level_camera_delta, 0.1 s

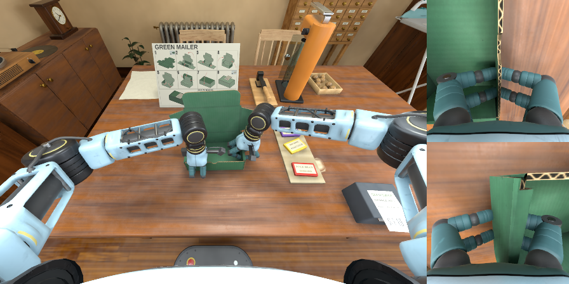R 109 540 352, -17 99 1, -99 -17 1, 4, tips 19 -12 106, 19 8 105, -19 8 105, -19 -12 106. L -51 526 288, 1 100 0, -2 0 -100, 0, tips 19 6 107, 19 -6 106, -19 -6 108, -19 6 108. Base. Head 0 52. Camera 558, 0 79 62, 100 0 0

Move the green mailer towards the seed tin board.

R503500502499500501496t500509493i500487488m500488491r500516485 L500502502499500502500t500491495i500515488m500517480r500482478
